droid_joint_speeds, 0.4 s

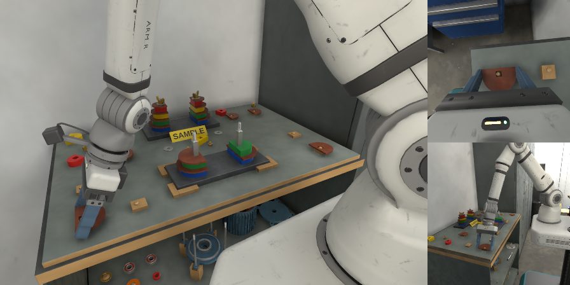R joints -34 35 126 89 24 42, 407 342 29, 1 49 -87, 100 -5 -1, 73. Torso joints 507. Base. Camera -33 296 372, 78 -42 -46, -48 -88 -1

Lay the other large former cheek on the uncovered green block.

[0.21, -0.34, 0.13, -0.62, 0.11, 0.47, 0.42, 0.000, 0.000, 0.000, 0.000]
